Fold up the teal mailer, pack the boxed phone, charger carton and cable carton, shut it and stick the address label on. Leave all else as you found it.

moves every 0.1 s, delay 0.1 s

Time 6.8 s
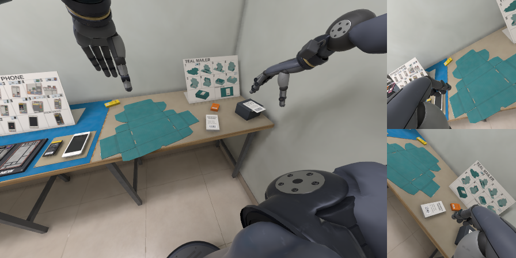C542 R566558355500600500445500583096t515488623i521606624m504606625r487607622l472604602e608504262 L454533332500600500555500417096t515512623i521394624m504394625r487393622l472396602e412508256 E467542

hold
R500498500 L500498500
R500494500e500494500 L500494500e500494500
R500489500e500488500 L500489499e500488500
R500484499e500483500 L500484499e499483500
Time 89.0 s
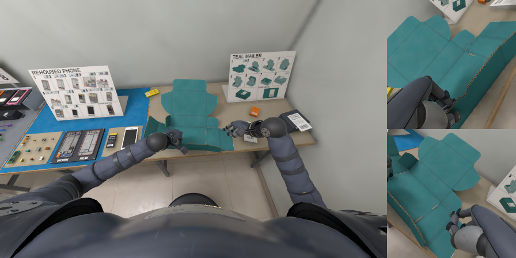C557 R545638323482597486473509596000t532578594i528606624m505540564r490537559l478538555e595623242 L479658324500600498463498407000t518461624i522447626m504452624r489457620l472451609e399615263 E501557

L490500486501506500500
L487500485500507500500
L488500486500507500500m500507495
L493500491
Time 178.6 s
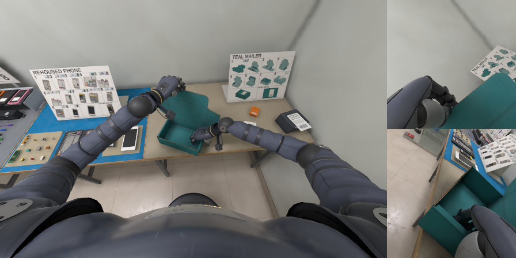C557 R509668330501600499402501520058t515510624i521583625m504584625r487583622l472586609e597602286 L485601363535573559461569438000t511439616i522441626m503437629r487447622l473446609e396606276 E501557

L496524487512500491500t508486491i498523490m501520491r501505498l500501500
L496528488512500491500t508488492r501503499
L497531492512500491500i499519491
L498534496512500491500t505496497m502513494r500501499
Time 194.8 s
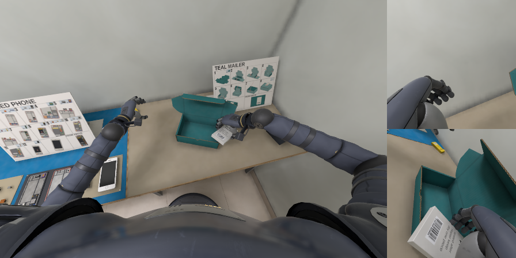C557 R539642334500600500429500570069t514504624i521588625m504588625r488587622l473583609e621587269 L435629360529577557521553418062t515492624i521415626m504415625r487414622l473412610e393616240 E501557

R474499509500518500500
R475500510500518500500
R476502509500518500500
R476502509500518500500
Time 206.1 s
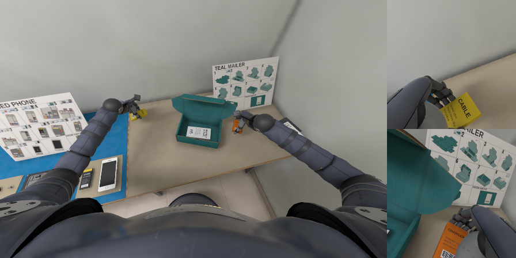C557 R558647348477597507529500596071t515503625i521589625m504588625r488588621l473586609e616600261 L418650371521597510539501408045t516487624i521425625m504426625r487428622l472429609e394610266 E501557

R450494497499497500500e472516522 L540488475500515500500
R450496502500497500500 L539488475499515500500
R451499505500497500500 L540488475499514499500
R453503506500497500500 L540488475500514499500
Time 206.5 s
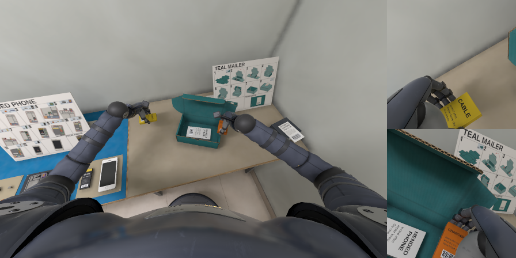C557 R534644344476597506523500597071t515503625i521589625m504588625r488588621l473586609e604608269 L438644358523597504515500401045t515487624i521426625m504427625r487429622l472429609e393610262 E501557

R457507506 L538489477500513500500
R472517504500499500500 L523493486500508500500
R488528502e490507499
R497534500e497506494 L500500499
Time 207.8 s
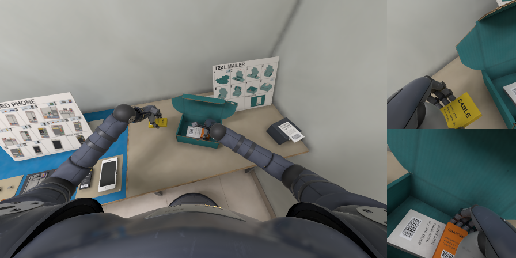C557 R516663347476597505520500598076t515500625i521592625m504591625r487591621l473587609e588617272 L453639349524597500498500400045t515487624i521426625m504427625r487429622l472429609e393611261 E501557

Ri500503500r500505500l499509497
Rl499508497
Rt500499500i500501500
R500497500
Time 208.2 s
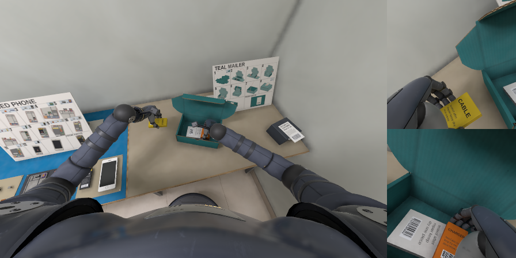C557 R516663347476597505520500598083t515498625i521596625m504596625r487597621l472596607e588617272 L453639349524597500498500400045t515487624i521426625m504427625r487429622l472429609e393611261 E501557

R500479500
R500460500
R501452500e507488513
R505453498500501501500t500503500i500496500m500496500r500495500l500497501e510487512
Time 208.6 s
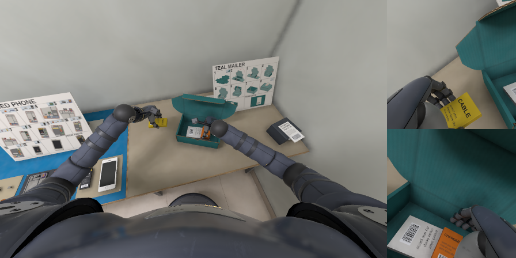C557 R516654347476597505520500598085t515497625i521597625m504597625r487597621l472597606e589615274 L453639349524597500498500400045t515487624i521426625m504427625r487429622l472429609e393611261 E501557

R520460496502504505500t500511500i500488500m500488500r500487500l500490503
R536469493503508509500t500511500m500488500r500487500
R546473493503509511500t500510500i500489500m500488500r500487500l500489502
R548473497503509511500t500510500i500489500m500488500r500488500l500486501
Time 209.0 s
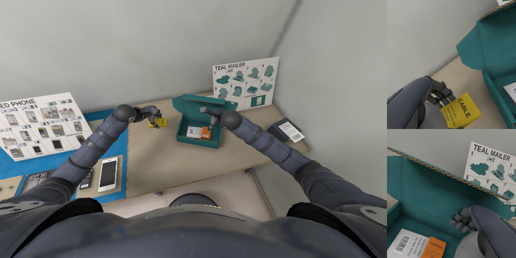C557 R524636345470595509527499596066t515505625i521587626m504587625r487586621l472589609e598610272 L453640349524597500498500400045t515487624i521426625m504427625r487429622l472429609e394611261 E501557

R547474504503509511500t500510500i500488500m500488500r500488500l500487500
R545474509503509510500t500510500i500489500m500493500r500495500l500491500e533478480
R543475516503509510500t500510500i500494500m500495500r500496500
R541477522503509511500t500501500m500498500
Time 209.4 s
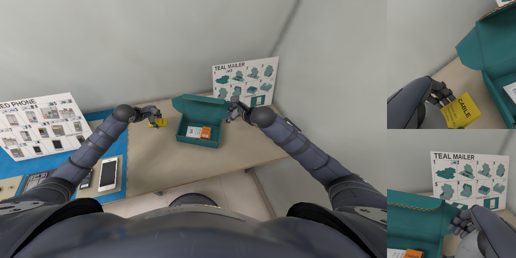C557 R544624347457588519540500592041t515517625i521573626m504573625r487573621l472574609e613603262 L453639349524597500498500400045t515487624i521426625m504427625r487429622l472429609e393611261 E501557

R534483532503509511500t501505499i500495499m500495500 Lt498490499i500504500r501502499
R525489537503509510500t500501500i500499500m500499500
R512495526503506507500t500506499i500497500m500499500 L500500501
R504499509t500501500i500502500m500501500
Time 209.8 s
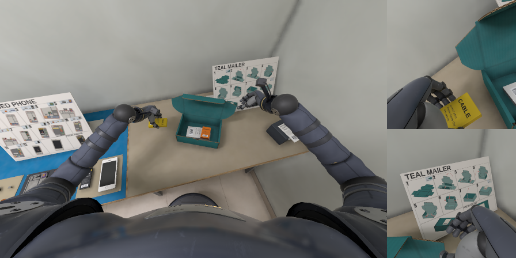C557 R558616361446579529551504586031t515523624i521568625m504569625r487571621l472573610e617599261 L453639349524597500498501400045t515487624i521425626m504427625r488428621l472429609e393611261 E501557

R500500500500501500500
Lr500501500
hold
hold
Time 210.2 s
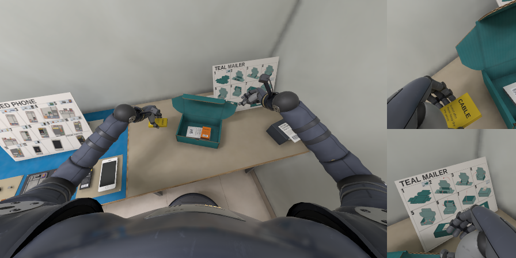C557 R559616363445577531553504584031t515524624i521570625m504570625r487571621l472573610e617599262 L453639349524597500498500400045t515487624i521425626m504427625r488428621l472429609e394611262 E501557

hold
R499500499
hold
hold
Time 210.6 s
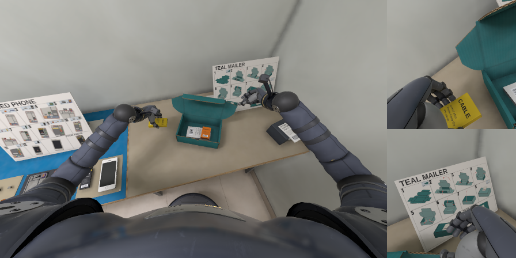C557 R559616363445577531553504584031t515524624i521570625m504570625r487571621l472573610e617599261 L453639349524597500498500400045t514487624i521425626m504426625r488427622l472429609e394611261 E501557

Lt500490499
hold
hold
L521502500500502500500
L543503500500505500500
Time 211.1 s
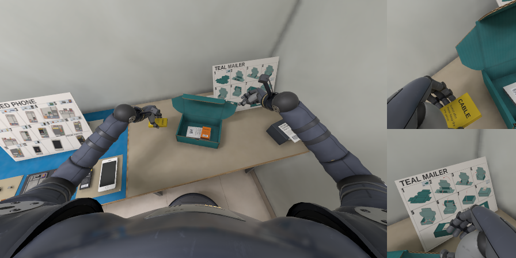C557 R559616363445577531553504584031t515524624i521570625m504570625r487571621l472573610e617599262 L454640349524597500498500400045t515487624i521425626m504426625r488427622l472429609e394611261 E501557

L553504501499506500500
L553504502500506500500
L551504502500506500500
L550504501500506500500
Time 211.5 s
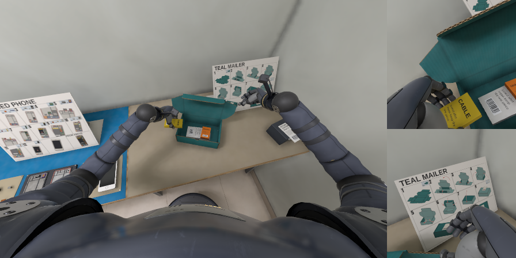C557 R559616363445577531553504584031t515524624i521570625m504570625r487571621l472573610e616599261 L476642349524597497488500401045t515487624i521425626m504426625r488428622l472429609e406616269 E501557

L549506501500506500500t501490499
L545509501500505500500
L529519501e518504504
L512530500
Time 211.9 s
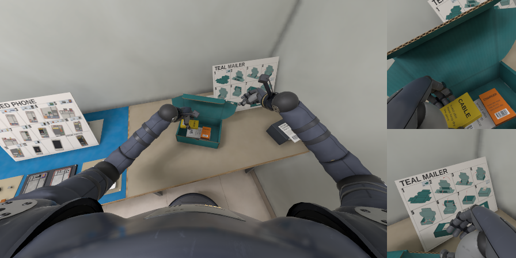C557 R559616363445577531553504584031t515524624i521570625m504570625r487571621l472573610e616599262 L497645350523597495481499402045t515486624i521425626m504426625r488428622l472429609e421619276 E501557

L501535499
L499533499
L499526500
L500517500t500492499i500504499m500502499
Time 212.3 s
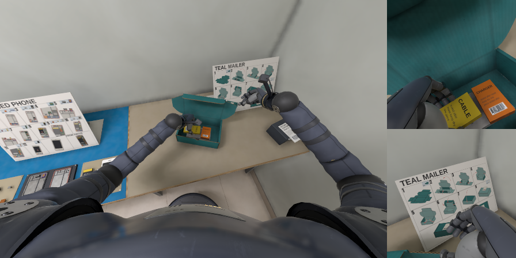C557 R559616363445577531553504584031t515524624i521570625m504570625r487571621l472573610e617599262 L498660350523597495481499402045t515486624i521425626m504426625r488428622l472429609e424622273 E501557

L501508500t500497500i500501500m500501500r500501500
L500503500t500501500i500499500m500499500r500499500l500499500
Lt500502500i500498500m500498500r500498500l500497500
Lt500503500i500497500m500496500r500496500l500496500
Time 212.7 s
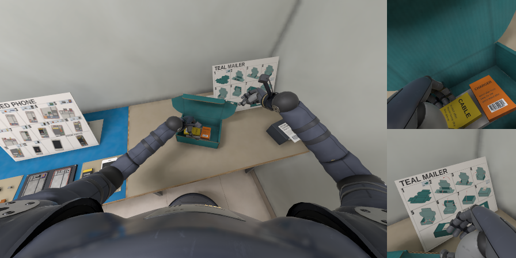C557 R559616363445577531553504584031t515524624i521570625m504570625r487571621l472573610e616599262 L498663350523597495481500402048t516488625i521424626m504425625r488427622l472429609e424622272 E501557

Lt500504500i500496500m500496500r500495500l500495500
Lt500505500i500492500m500492500r500490500l501489500
Lt500502500m500493500
Lt500499500r500493500
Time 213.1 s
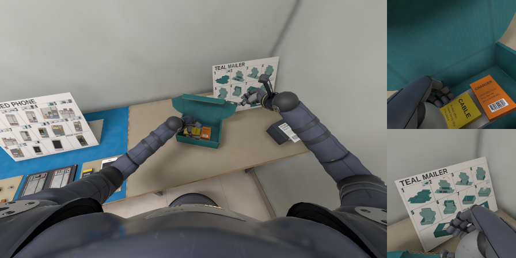C557 R559616363445577531553504584031t515524624i521570625m504570625r487571621l472573610e616599262 L498663350523597495481500402059t515492625i521418626m504419625r488419622l472419609e424622272 E501557

Li500499500r500497500l500497500
Lr500499500l500497500
hold
L500496500l500499500
L500480500
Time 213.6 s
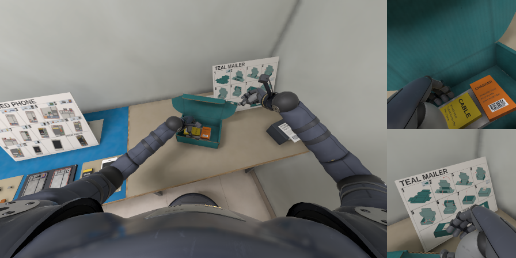C557 R559616363445577531553504584031t515524624i521570625m504570625r487571621l472573610e617599262 L498663350523597495481500402060t515491624i521415626m504416625r487415622l473413609e424622272 E501557

L500462500
L500454500
L497455500500500499500t500496500i500503500m500504500r500504500l500504500
L486462502500496496500t500488500i500511500m500512500r500512500l500512500e488493506
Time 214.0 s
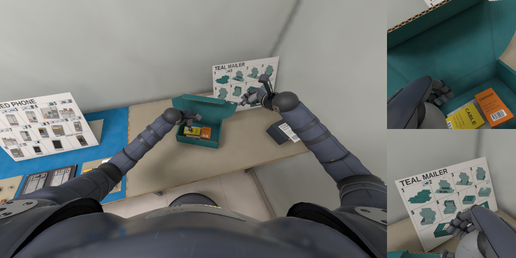C557 R559616363445577531553504584031t515524624i521570625m504570625r487571621l472573610e617599262 L498647350524597495481500402060t515491624i521416626m504416625r487415622l473413609e424620275 E501557

L473470503500491494500i500511500m500512500r500512500l500512500e481496497
L465475504500487492500t499493500m500507500r500507500l500505500e479499490
L462477506501486490500t500496499i500502499m500501499r500505500l500504500
L463478508501486490500t500499500i500504500m500503500
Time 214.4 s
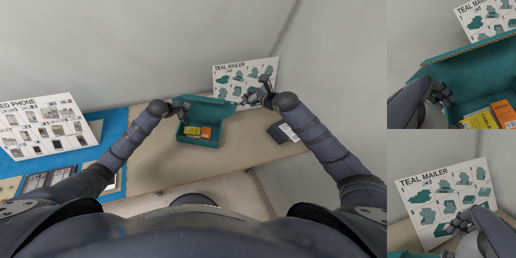C557 R559616363445577531553504584031t515524624i521570625m504570625r487571621l472573610e617599262 L486633352534594500496502400038t515480625i521427626m504427625r488426622l473425609e417618274 E501557

L466479509500486490500t500501500i500501500m500501500
L469481512500486490500t500497500i500503500m500501500
L472482516500485491500t500497500m500501500
L476484522501485491500i500502500m500501500
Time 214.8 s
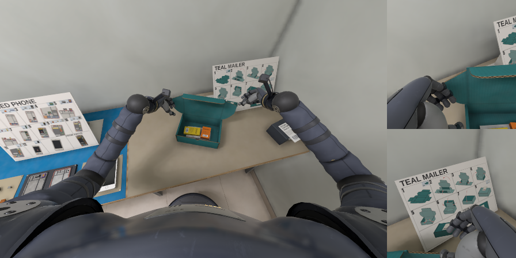C557 R559616363445577531553504584031t515524624i521570625m504570625r487571621l472573610e617599262 L474625356546588509515502401035t515479624i521429625m504429625r488429622l473427609e410618270 E501557

L481486527501486490500
L486489534501486490500
L491492537501486491500
L496496524500491495500
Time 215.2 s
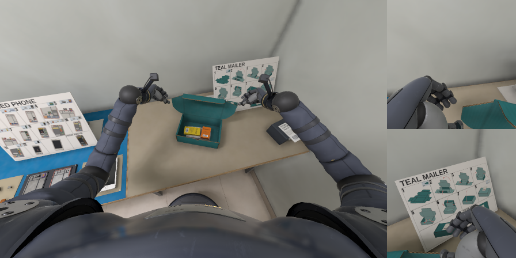C557 R559616363445577531553504584031t515524624i521570625m504570625r487571621l472573610e617599262 L465618369555581521536499407031t515476624i521431625m504430625r488429622l473427609e413618273 E501557

hold
hold
hold
hold
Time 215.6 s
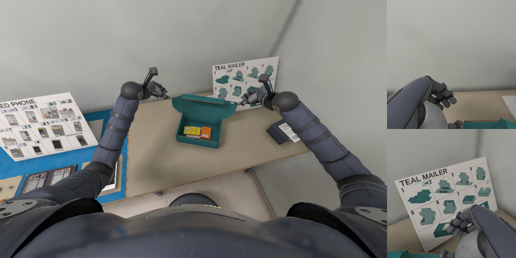C557 R559616363445577531553504584031t515524624i521570625m504570625r487571621l472573610e616599262 L464617375557578525544497410031t515476624i521431625m504430625r488429622l473427609e416618276 E501557

R493508500 L512509500
R487516500500501500500t500504500i500497500m500496500r500496500l500496500 L522518500t500496500i500504500m500504500r500505500l500504500
R485519499i500496500m500495500l500495500 L525521500i500505500l500505500
R485517499t500504500i500496500m500495500r500495500l500495500 L521518500t500496500i500505500m500504500r500505500l500505500
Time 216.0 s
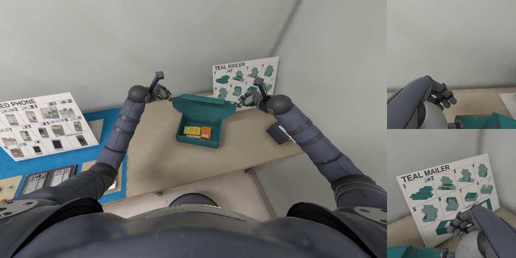C557 R555620362445577531554504584028t515526624i521568625m504568625r487569621l472571610e614602262 L470622375557578525544497410027t515474624i521433625m504432625r487432622l473429609e420619275 E501557

R487515500t500504500i500496500m500495500r500496500l500494500e491508501 L512510499t500496500i500505500m500504500r500506500l500505500
R489513500t500504500i500496500m500495500r500496500l500494500e493506501 Lt499496500i500505500m500504500r500505500l500505500
R493507500t500504500i500496500m500495500r500496500l500494500e495504501 Lt499496500i500505500m500504500r500506500l500505500
Rt500504500i500496500m500495500r500496500l500494500e498502500 Lt500496500i500506500m500505500r500506500l500505500
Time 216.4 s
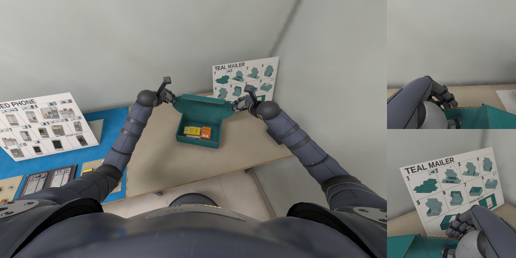C557 R551626363445577532554504584018t515530624i521564625m504563625r487564621l472564610e610606262 L475626375557578525544497410018t515470624i521438626m504436625r488438622l473435609e423621274 E501557

Rt500504500i500496500m500495500r500495500l500494500 Lt500496500i500506500m500505500r500506500l500505500
R501500500t500504500i500496500m500495500r500495500l500494500 Lt500496500i500506500m500505500r500506500l500505500
Rt500504500i500495500m500495500r500495500l501494500 Lt500495500i500506500m500505500r500501499l500505500
R500500500501501500500t499500500i500495500m500494500r500501500 Lt500501500m500505500r500500499l500505500
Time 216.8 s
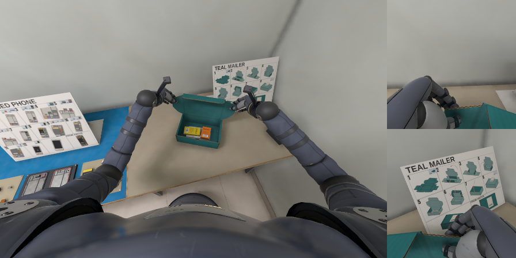C557 R550627363445577532554504584008t516534625i521558625m504556626r487558622l472556610e610607262 L474626375557578525544497410007t515466625i521446626m504442625r487444622l472442609e423621274 E501557

R499500498i500495500r500501500 Lm500505500l500504500
R498500496500502500500i500495500m500499499 Lt500499499i500503499m500503500l500503500
R497499494499503500500t500508498i500498499m500498498r500499500l500497500 L500500499t501487497i500507498m500501499r500501500l500505500
R496499492500505499500t502518494i499494497m500495497r500498499 L501500497t502479494i499510496m500502498r500502499
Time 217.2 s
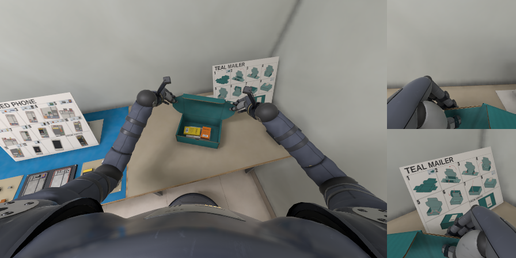C557 R550627361446577533556503583004t515534625i521552626m504553626r487559622l473553610e609607261 L474626375557578525544497410003t515466624i521450625m504447626r487444621l472447609e423621274 E501557

R493499489500508499500t502521492i499493496m501492497r500497499 L502499492m500503497
R489499486500511500500t503520492i499493496m501491496r501496499 L503499488501499499500t502481493i498511495m501506497r501504499
R486499486501513500500t503520492i500491496m501489495 L505499486501498499500t502482493i499513495r501503499e499505490
R485499487501513500500t504522490i500489495m501489494r501496498 L508500485501497500500t503480491i499516493
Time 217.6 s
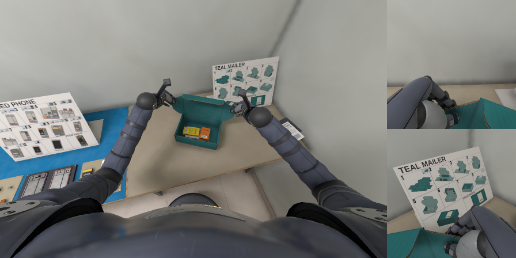C557 R547626357452578541567503574000t514539623i520551624m504554626r488558622l473550610e605611260 L475626371557578527545498411000t515461624i520449626m504447624r487445621l472451609e423622272 E501557

R483499489501513500500t504523490i500488495m501488494r500496498 L511500485501496500500t503478490i499518491r500502499
R481500491502512500500t504522490i499487494r500498499e474514506 L515500485501494499500t502476489i496521490
R480500493502512500500t503521491m500490495 L516502486501492499500i498521490
R480501495502512500500 L517503487502491499500i499520491e514506491
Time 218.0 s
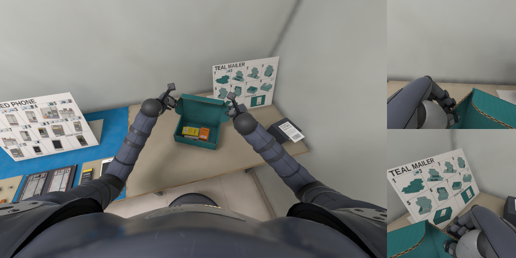C557 R542626353461577550579501561000t516540623i522553625m504551625r488554620l473550610e596618260 L478625366555577532551499414000t516461624i521446626m505449623r488447620l472451609e426625267 E501557

R479502496502511500500t501522490i498485493m500494497 L519504487502491499500m499500500e508503495
R480504495503510500500t500523490i498486494m501496498 L519505487503492499500t499477490e505503495
R483509491506505500500 L514510484505495498500e500506484
R485514486508500499500t500524489 L509516481507500497500t497480491i500525490m501503498
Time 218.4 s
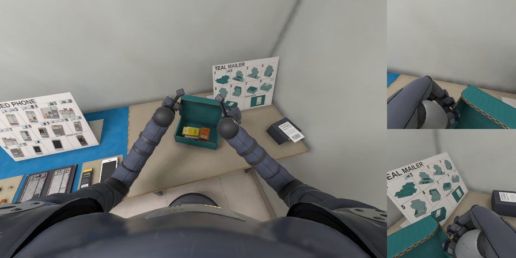C557 R536627350473575561590497543000t519540623i522556626m504550624r488554620l473550610e584623262 L482626361548575546566505425000t519458623i519441628m504447624r488448620l472451609e430627264 E501557

R487518483509498499500 L506520479508503497500t500478489i501525490m501505497
R487520483509497499500 L506522480508503497500
R489521486509496499500m500492496 L507522483508503497500
R491521488507496499500 L505522485507503497500
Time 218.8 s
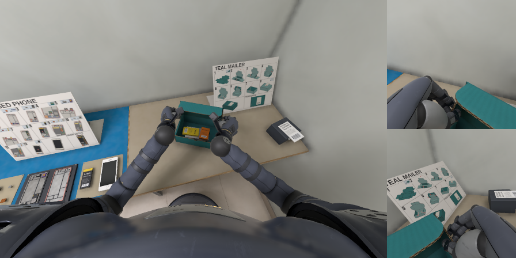C557 R534631343477565573591487540000t520541623i521558626m505553626r488554620l473550610e584626254 L482631354549565558567514427000t520457623i518440628m504447624r488448620l472451609e427630251 E501557

R491521490506497499500e507500486 L503522488506504497500
R492521492506497499500 L503522491506503497500
R493521494505496499500 L503521493506503497500
R495521495505496500500 L503521494505503498500e499500482
